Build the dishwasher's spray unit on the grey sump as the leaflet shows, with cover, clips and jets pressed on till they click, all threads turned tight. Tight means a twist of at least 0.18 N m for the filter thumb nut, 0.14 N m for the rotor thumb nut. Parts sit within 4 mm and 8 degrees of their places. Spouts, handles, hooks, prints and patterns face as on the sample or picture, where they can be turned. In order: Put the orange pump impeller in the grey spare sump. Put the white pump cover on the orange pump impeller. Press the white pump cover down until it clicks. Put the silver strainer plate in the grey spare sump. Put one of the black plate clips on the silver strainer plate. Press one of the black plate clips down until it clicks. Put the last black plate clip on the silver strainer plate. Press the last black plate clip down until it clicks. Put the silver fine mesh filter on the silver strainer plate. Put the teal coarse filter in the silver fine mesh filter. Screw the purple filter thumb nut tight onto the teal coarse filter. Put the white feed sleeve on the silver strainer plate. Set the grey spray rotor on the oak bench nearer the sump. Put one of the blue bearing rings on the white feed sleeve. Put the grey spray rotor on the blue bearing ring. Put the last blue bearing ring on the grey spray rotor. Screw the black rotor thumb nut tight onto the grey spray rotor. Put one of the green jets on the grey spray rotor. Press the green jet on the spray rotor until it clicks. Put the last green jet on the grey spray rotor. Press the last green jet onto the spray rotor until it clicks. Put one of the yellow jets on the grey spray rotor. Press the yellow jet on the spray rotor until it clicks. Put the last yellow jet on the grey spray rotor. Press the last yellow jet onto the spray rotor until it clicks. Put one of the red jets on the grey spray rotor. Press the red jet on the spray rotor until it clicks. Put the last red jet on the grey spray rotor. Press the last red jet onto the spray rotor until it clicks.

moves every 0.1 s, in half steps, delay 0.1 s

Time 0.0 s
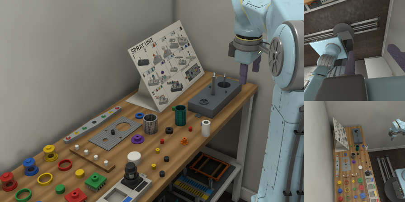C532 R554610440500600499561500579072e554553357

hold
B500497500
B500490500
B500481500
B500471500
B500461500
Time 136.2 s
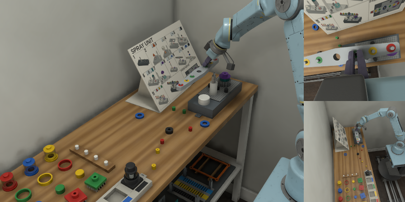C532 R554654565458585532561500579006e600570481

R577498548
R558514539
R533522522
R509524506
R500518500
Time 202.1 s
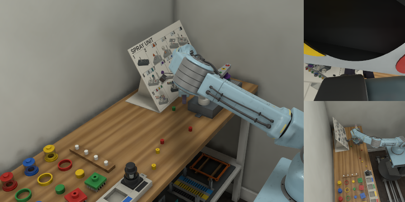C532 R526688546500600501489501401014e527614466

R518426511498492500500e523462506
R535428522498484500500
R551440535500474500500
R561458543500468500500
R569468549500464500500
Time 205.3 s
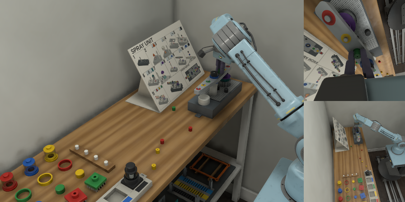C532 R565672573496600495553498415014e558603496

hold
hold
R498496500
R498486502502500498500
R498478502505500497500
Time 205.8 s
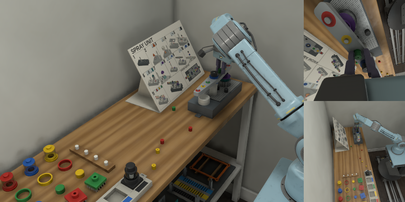C532 R565671573496600496553499415021e558602495

R500476500507500495500
R500484500
R500494500502500498500
hold
hold
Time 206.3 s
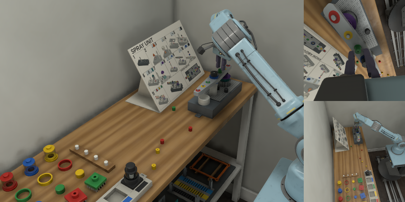C532 R565668573498600499553500415021e558601493

R500500500500500500486
hold
hold
hold
hold
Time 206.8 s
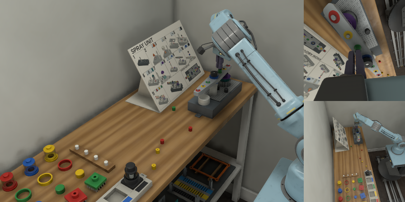C532 R565668573498600499553500415004e558601493

R500506500495500503500
R502514502491500506500
R501520504493500505500
R500522502495500503500
R500530500
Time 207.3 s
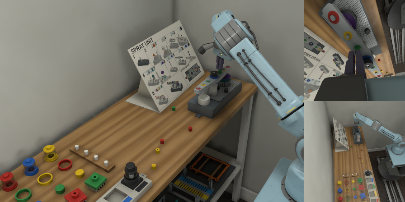C532 R565669574495600495553498415004e560602496

R500536502496500501500
R500536502
hold
R498536500500500500500
hold
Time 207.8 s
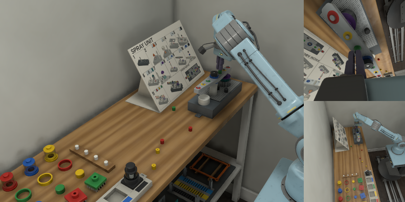C532 R566669574494600493553498415004e561603497

hold
R498524502500500498500
R498514500505500497500
R498502500509500495500
R496490497509500494500
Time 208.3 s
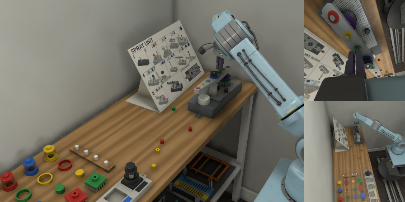C532 R565669574496600496553499415004e559602495

R498480498507500495500
R496470497
R481468493502496500500
R458468484500490498500
R434482472500484498500e471494470
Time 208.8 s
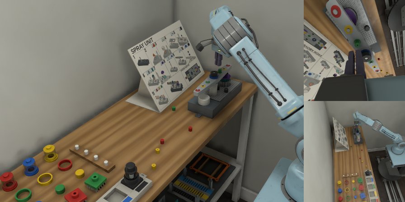C532 R561662572499600499556500417004e557598491

R417498465500480500500e460498464
R413520462500478500500
R417538465500476500521
R420552468500474500500
R422558468500474498500
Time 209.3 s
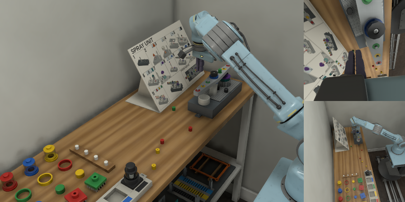C532 R538668562499600499572500431011e547600482

R426562471500476498500
R426562471500476500500
R426562471502476500500
R430562471502478500500
R443568476500482500500
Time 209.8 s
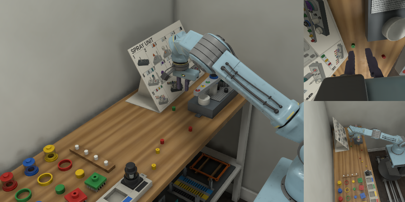C532 R519685554500600500586500448025e537608478

R458570482500488500500
R477554492500494500500e480536498
R492536499
R500518500
R500508500
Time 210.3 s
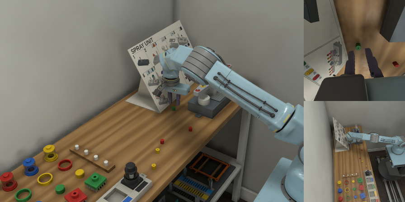C532 R513698551500600500588500453025e533616478

hold
hold
hold
R498510498
R499520496
R499524496
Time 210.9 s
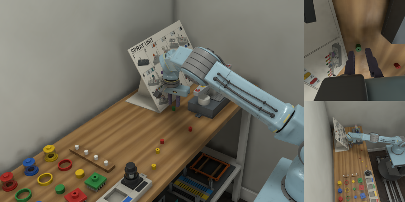C532 R513700551500600500589500453025e532617478

R500522498
R500522500
R500518502
R500510500
hold
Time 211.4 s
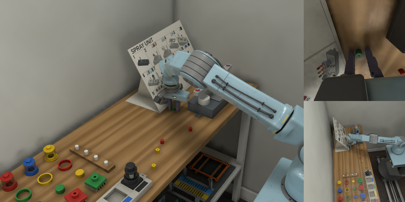C532 R513705551500600500588500453024e532619478

hold
R498500500500500500476
hold
hold
hold
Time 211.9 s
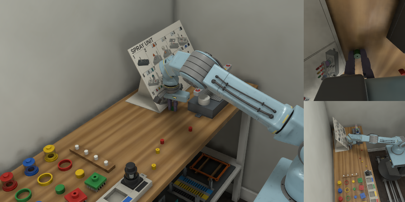C532 R512705551500600500589500453014e531619478

hold
hold
hold
hold
R500480500
R500456500
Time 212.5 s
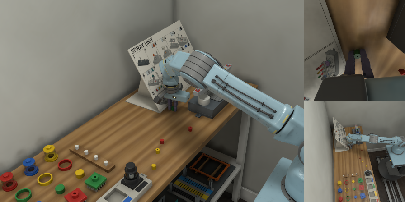C532 R512704551500600500588500453013e532618478

R502428500
R504412501
R516408499500496500500
R531416497500490500500
R551430499500480500500e532444490
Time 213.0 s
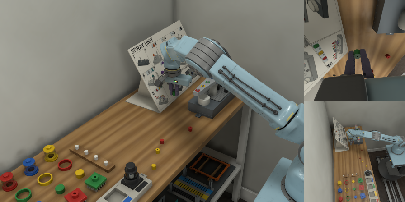C532 R516682551500600500590500457013e537605475

R567442500500470500500e538444493
R579452500500466500500
R583456501498468500500
R587456499498466500500
R586460499500466500500
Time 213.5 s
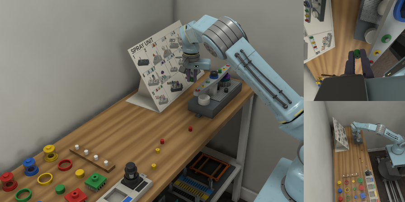C532 R537668551499600500599501485013e550589474

R571480498500472500500
R553504499500480498500
R528518501500488498500
R510520500
R502518500
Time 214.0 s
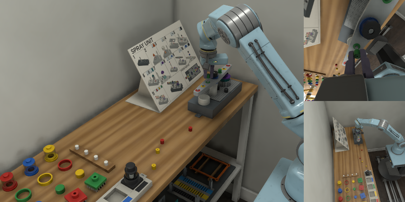C532 R549668550499600500600501502013e557584475

R500512500
hold
hold
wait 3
R498502502
R496504501
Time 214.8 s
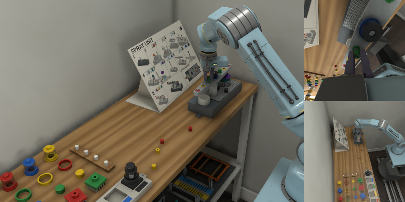C532 R549669551500600500600500502013e557585475

R496508501
R498512500
R500512500505500497500
R500510500509500494500
hold
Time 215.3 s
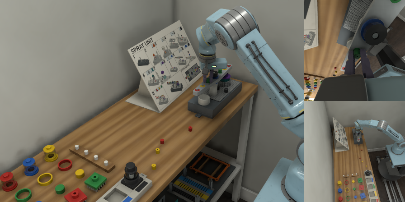C532 R548672551502600503600498502013e555586475

hold
hold
R500500500500500500510
R500500500500500500508
hold
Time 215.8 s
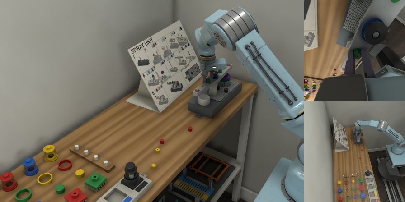C532 R548672551503600504600497502023e554586474

hold
R498494500
R498486500498500502500
R498478502495500503500
R500478502493500505500
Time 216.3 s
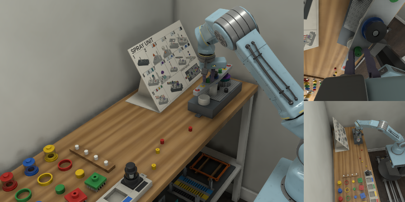C532 R548669551501600502600499502021e556585474

R500484502
R500492500498500502500
hold
hold
R500500500500500500485
hold
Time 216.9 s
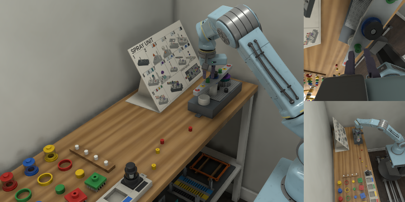C532 R548667551500600500600500502021e557584475

hold
hold
R500502500
R500508500505500497500
R498514500507500495500
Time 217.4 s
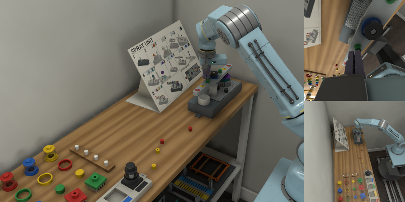C532 R548667551500600500600500502003e556585475

R498518498507500495500
R500520498505500495500
R498528500503500496500
R498534500e483516503
R500534500
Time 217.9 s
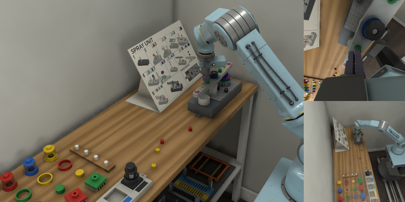C532 R547669551504600506600496502003e553585473

R500534500498500500500
hold
hold
R500524500496500501500
R500512500493500503500
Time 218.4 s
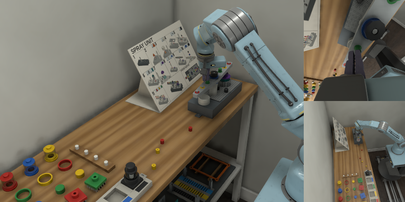C532 R547669551504600506600496502003e553586472

R502500502491500506500
R502488502488500510500
R502478502
R500470498
R490460486
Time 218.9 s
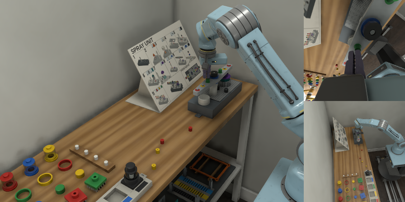C532 R548664551500600500600500502003e557584474

R480456474
R462482451
R445518431
R437536420
R439538420500500500522e467498445
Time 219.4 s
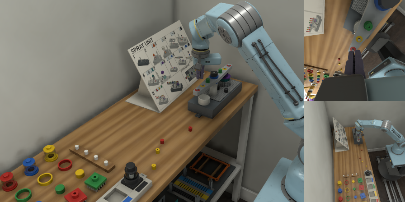C532 R536663536500600500600500502003e554579463

R439540420
R437540420
R437538420
R439538422
R439540422
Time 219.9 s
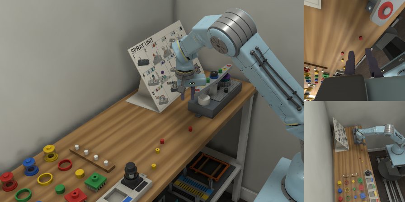C532 R520674515500600500600500502025e546580449

R439538420
R437538420e467518447
R437538420e467522447
R437538420e468524450
R440538424e470526452
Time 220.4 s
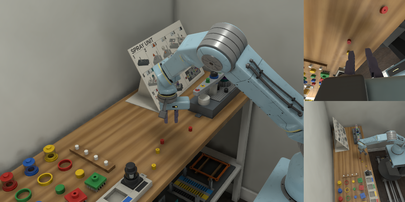C532 R503684493500600500600500502025e538585435

R447548434
R458556448
R477548469
R490534488
R498520498
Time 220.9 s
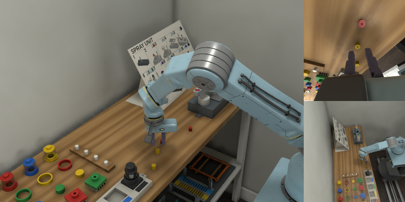C532 R494697481500600500600500502025e531593429

R500510502
R502504500
R500502500
hold
hold
hold
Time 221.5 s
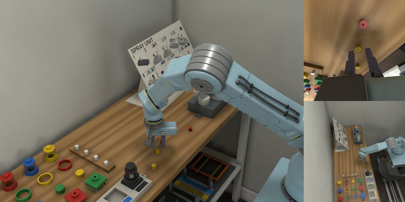C532 R494698481500600500600500502025e530594429

R500508500
R498518498
R498524498
R500524498
R502520500
R500516500
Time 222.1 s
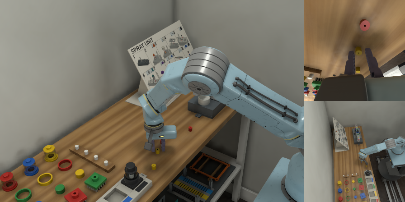C532 R494703481500600500600500502025e528596430

hold
hold
R500502502500500500475
hold
hold
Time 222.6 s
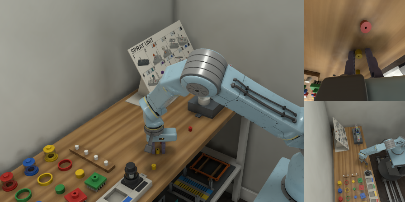C532 R494705481500600500600500502018e527597430

hold
hold
hold
hold
hold
R502478500
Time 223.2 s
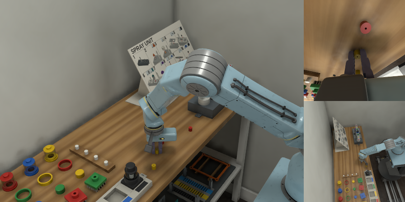C532 R494705481500600500600500502013e527597430

R505452505
R517428521
R529420540
R545426557e539458523
R553438566e535466533
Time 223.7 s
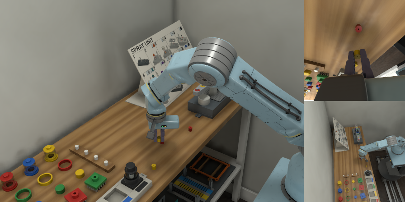C532 R498689487500600500600500502013e536587433

R556446571e534470539
R558448573e533472542
R560454576e531478544
R561460578
R561466578
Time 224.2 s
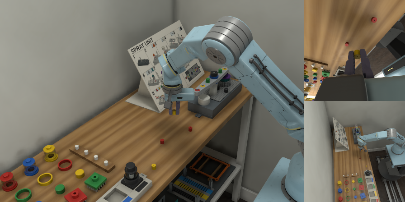C532 R514675507500600500600500502013e545580444

R561470580
R561474580
R565476581
R565478581
R566480585
